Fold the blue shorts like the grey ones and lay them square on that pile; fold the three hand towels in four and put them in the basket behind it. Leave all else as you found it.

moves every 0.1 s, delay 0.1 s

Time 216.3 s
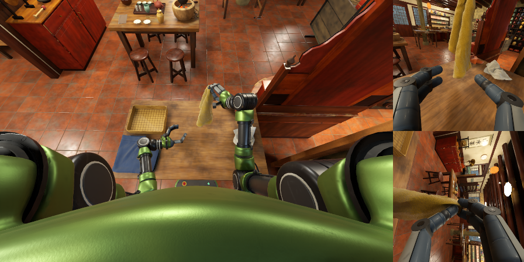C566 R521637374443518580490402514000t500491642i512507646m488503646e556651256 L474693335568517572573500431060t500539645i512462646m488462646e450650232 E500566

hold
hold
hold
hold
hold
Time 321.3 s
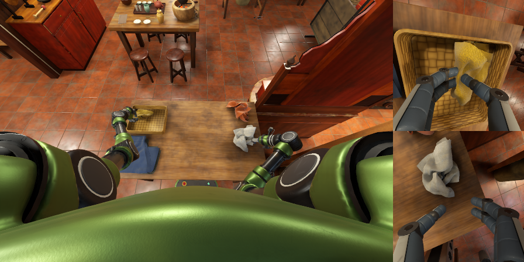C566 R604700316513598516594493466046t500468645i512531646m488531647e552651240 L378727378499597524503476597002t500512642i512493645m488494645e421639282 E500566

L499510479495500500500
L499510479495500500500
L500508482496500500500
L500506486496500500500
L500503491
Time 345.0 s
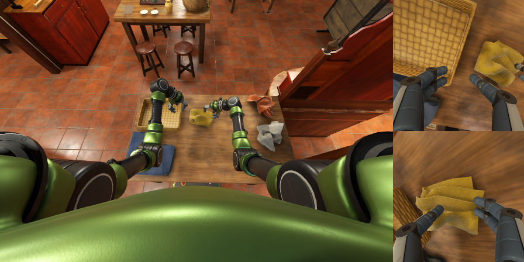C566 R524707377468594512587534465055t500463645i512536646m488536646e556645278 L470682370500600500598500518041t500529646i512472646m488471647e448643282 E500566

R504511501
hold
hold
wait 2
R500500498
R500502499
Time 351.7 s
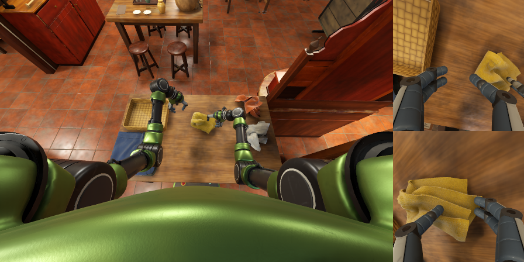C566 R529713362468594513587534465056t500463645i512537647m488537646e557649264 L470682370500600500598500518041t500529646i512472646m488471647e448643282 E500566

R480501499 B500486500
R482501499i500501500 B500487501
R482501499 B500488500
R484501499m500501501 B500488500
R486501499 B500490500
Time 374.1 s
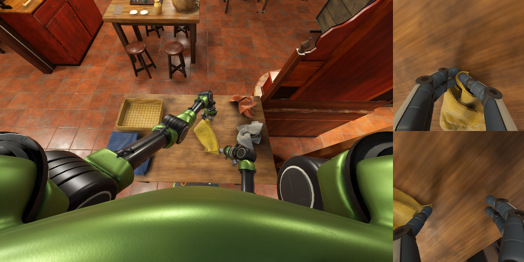C566 R552715297505600496577494436100t500441646i512558647m488558647e549641204 L519715372482598509586520454000t500508646i512492647m488491647e477622305 E500566

Rt500501500 L499501499t500494500i500505500m500507500
Lt500496500i500506500m500508499
Lt500493497i500505498m500508497
Lt500479488i500515492m500520490
L499501499t500468479i500524486m500529484
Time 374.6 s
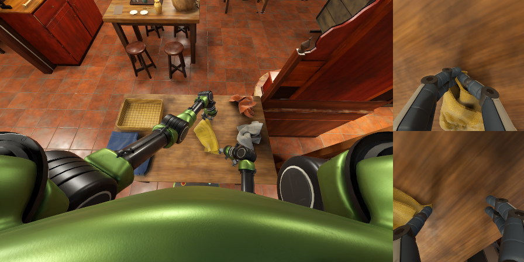C566 R552715297505600496577494436100t500441645i512558647m488558647e550641204 L519715373482598509586520453000t500506647i512497647m488492649e477621306 E500566

Lt500465475i500525484m500532481
Lt500467476
Li500522486
Lt500470478m500531482
L499499499
L499498499
L499492498500499499500
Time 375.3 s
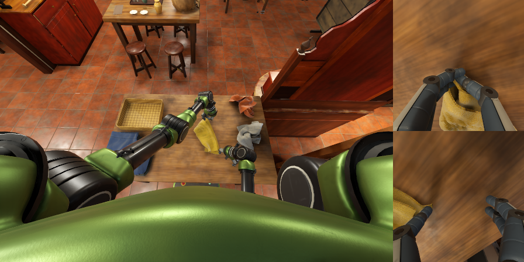C566 R552715297505600496577494436100t500441645i512558647m488558647e550641204 L519715372482598509586520453000t500502644i512503644m488493648e477621305 E500566

L500484496500498498500
L500472494499497496500
Rt500500501 L500463492498496496500
L500456491498495495500
L501453490498494495500
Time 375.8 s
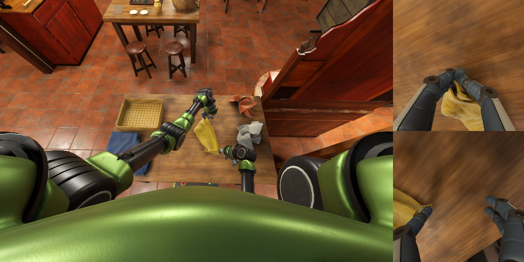C566 R552715297505600496577494436100t500441646i512558647m488558647e550641204 L520704370486599507589516457000t500502644i512504644m488493648e473629298 E500566

L502453488498494495500
L502453487497494495500
L503454485497493495500
L504455483498492496500
Rt500500499 L506456481499491496500
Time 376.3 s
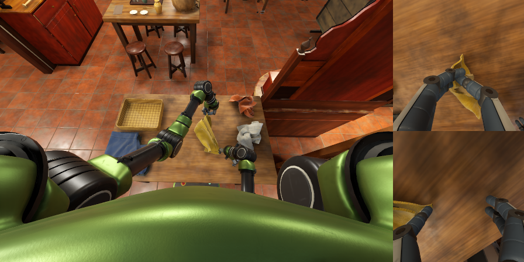C566 R552715297505600496577494436100t500441646i512558647m488558647e549641204 L521687366493600504593508464000t500502644i512504644m488493648e470634293 E500566

L507457478499490496500
L507458477498490496500
L507459475498489496500
L508461473498489496500
L508462471499489497500
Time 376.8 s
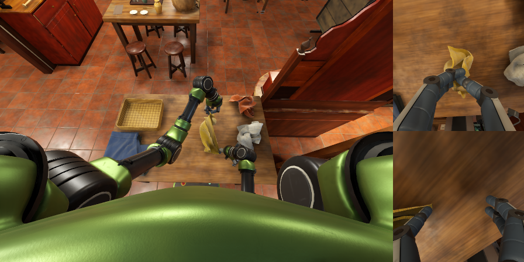C566 R552715297505600496577494436100t500441645i512558647m488558647e550641204 L524670357498600502598502478000t500501644i512504644m488493648e468638288 E500566

L509464468499490498500
L509465467500490499500
L510468465500490500500
Rt500500501 L509469465500490500500
L508473468499491500500
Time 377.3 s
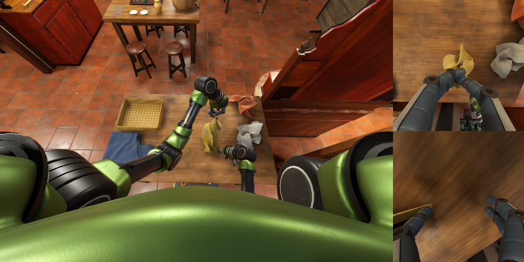C566 R552715297505600496577494436101t500440645i512558647m488558647e550641204 L528655343500600501600500494000t500501644i512504644m488493648e469641280 E500566

Rt500501501 L506478474499493500500
L504485484
Rt500503501 L502492492500498500500
hold
Rt500504501
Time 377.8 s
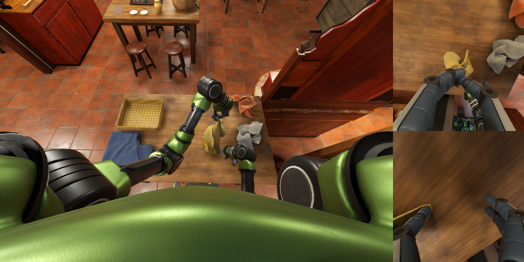C566 R552715297505600496577494436102t500439645i512558647m488558647e549641204 L530649336500600501600500501000t500501644i512504644m488493648e470642278 E500566

hold
hold
Rt500504500
hold
Rt500504500
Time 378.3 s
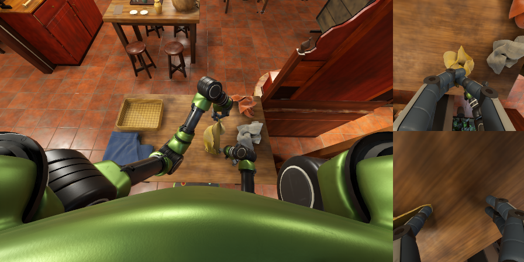C566 R552715297505600497577494436101t500440645i512558647m488558647e549641204 L530649336500600501600500501000t500501644i512504644m488493648e470642278 E500566

Rt500504501
hold
hold
hold
hold
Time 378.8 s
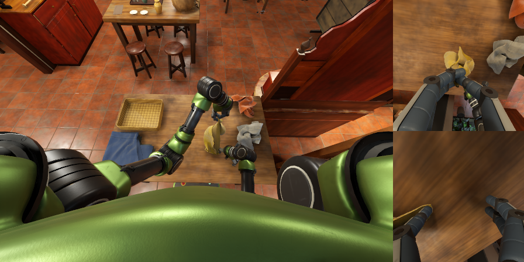C566 R552715297505600497577494436100t500441645i512558647m488558647e549641204 L530649336500600501600500501000t500501644i512504644m488493648e470642278 E500566

hold
hold
hold
hold
hold
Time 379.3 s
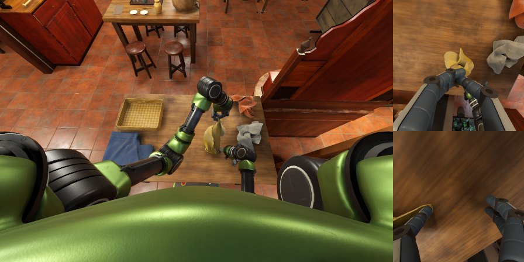C566 R552715297505600497577494436100t500441645i512558647m488558647e549641204 L530649336500600501600500501000t500501644i512504644m488493648e470642278 E500566

Rt500504501
hold
hold
hold
hold
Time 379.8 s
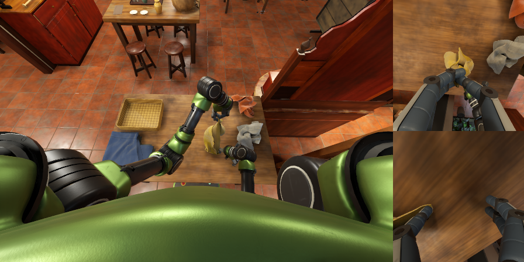C566 R552715297505600497577494436100t500441646i512558647m488558647e549641204 L530649336500600501600500501000t500501644i512504644m488493648e470642278 E500566

hold
hold
hold
hold
hold
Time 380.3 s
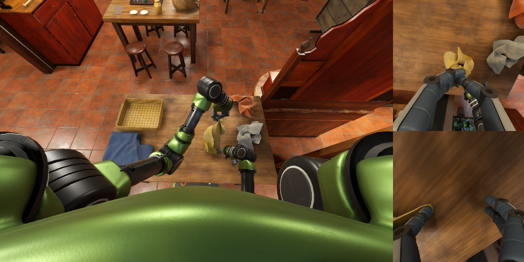C566 R552715297505600497577494436100t500441646i512558647m488558647e549641204 L530649336500600501600500501000t500501644i512504644m488493648e470642278 E500566

hold
hold
hold
hold
Rt500503501
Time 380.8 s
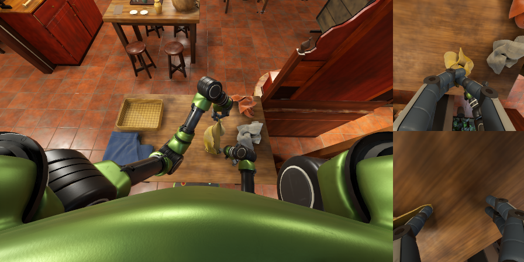C566 R552715297505600497577494436100t500441646i512558647m488558647e549641204 L530649336500600501600500501000t500501644i512504644m488493648e470642278 E500566

hold
Rt500503500
hold
hold
hold
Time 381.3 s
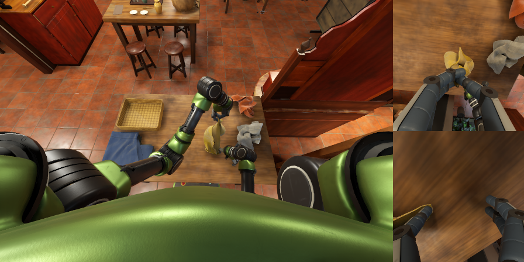C566 R552715297505600497577494436100t500441645i512558647m488558647e549641204 L530649336500600501600500501000t500501644i512504644m488493648e470642278 E500566

Rt500503501
hold
R500499498e502497501 L499495499e500496501
R500493498e502491501 L499489499e500490501
R500484498e502483501 L499480499e500482501
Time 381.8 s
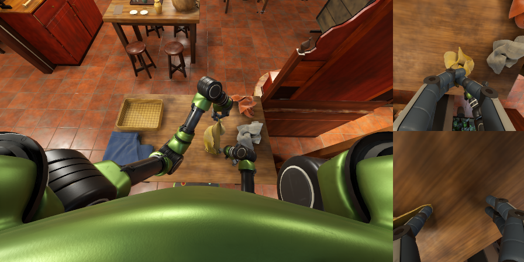C566 R552715297505600496577494436100t500441645i512558647m488558647e549641204 L530649336500600501600500501000t500501644i512504644m488493648e470642278 E500566

R500475498e502477500 L499472499e501475502
R499466499t500499500e501473500 L499466499e502471503
R499466499t500498500e501472500 L499468499e501471502
R499468499e501472500 L499469499e501471502
R500472499t500498499e500473500 L499472499e500472500
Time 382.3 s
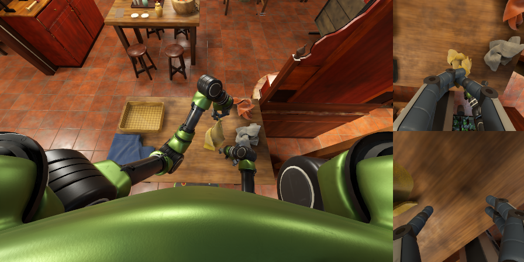C566 R552714296505600496577493436099t500442646i512558647m488558647e550641204 L530647336500600501600500501000t500501644i512504644m488493648e471641279 E500566

R500473500e500473501 L499473499e500473500
R500473500e500473501 L499473499e500473500
R499472499e501473500 L500472498e500473500
R499473499e501473500 L500473498e500473500
R499475499e501473500 L500474498e499473499
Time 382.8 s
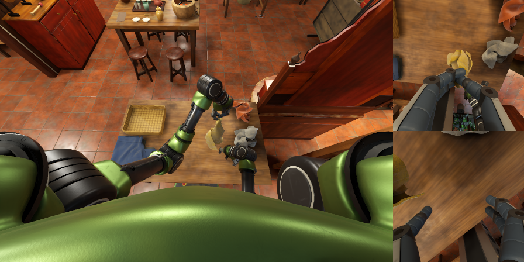C566 R552714296505600496577493436100t500441645i512558647m488558647e550642204 L530647336500600501600500501000t500501644i512504644m488493648e471642279 E500566

R499480499e500474501 L499479499e498475498
R499487499e500482501 Le498483498
hold
hold
hold
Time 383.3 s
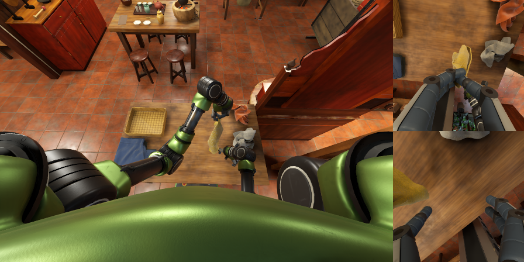C566 R552716297505600496577493436100t500441645i512558647m488558647e550642204 L530649336500600501600500501000t500501644i512504644m488493648e470642278 E500566

hold
hold
hold
hold
hold
